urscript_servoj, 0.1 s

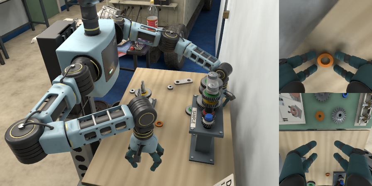R joints 96 100 -93 132 -89 93 34, 320 -385 167, 0 0 -100, -100 5 0, 43, tips 19 -30 131, 19 29 131, -19 30 131, -19 -30 131. L joints 75 11 -96 38 -92 73 -109, 601 138 -3, 0 0 -100, -74 -68 -1, 37, tips 19 26 111, 19 -27 111, -19 -27 111, -19 27 111. Torso joints 728. Base. Camera 430 -876 828, -18 78 -60, 98 19 -5
servoj([1.6782, 1.7523, -1.6232, 2.2972, -1.5514, 1.6259, 0.5927]) # right
rq_move(157) # right
set_thumb([0.019, -0.030, 0.131]) # right
set_index([0.019, 0.029, 0.131]) # right
set_middle([-0.019, 0.030, 0.131]) # right
set_ring([-0.019, -0.030, 0.131]) # right
servoj([1.3113, 0.1844, -1.6764, 0.6631, -1.6086, 1.2733, -1.9010]) # left
rq_move(170) # left
set_thumb([0.019, 0.026, 0.111]) # left
set_index([0.019, -0.027, 0.111]) # left
set_middle([-0.019, -0.027, 0.111]) # left
set_ring([-0.019, 0.027, 0.111]) # left
set_torso([0.728])
set_base([0.000, 0.000, 0.0000])

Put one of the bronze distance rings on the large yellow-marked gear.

set_index([0.019, 0.030, 0.131]) # right
set_ring([-0.019, -0.031, 0.131]) # right
servoj([1.3057, 0.1767, -1.6757, 0.6467, -1.6080, 1.2680, -1.9125]) # left
rq_move(180) # left
set_thumb([0.019, 0.023, 0.110]) # left
set_index([0.019, -0.024, 0.109]) # left
set_middle([-0.019, -0.025, 0.109]) # left
set_ring([-0.019, 0.024, 0.109]) # left
set_base([0.000, 0.000, 0.0001])
